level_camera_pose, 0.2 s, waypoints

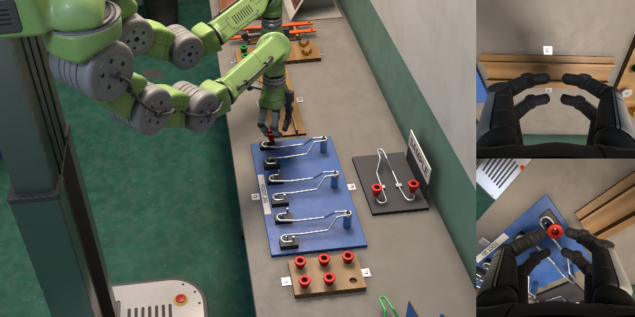R 56 1104 1417, 2 100 -3, 49 1 87, 29, tips 18 -22 146, 18 22 147, -18 16 145, -18 -16 145. L 55 1071 1668, 0 100 0, -10 0 100, 16, tips 19 16 130, 18 -16 131, -18 -16 131, -18 16 131. Base. Camera 1179, -3 65 76, 100 4 0
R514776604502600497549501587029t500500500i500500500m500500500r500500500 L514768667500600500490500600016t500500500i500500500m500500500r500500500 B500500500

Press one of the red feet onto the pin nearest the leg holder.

R514774604500600500549500587022t500504500i500495500m500498502r500502502 Lt500501500
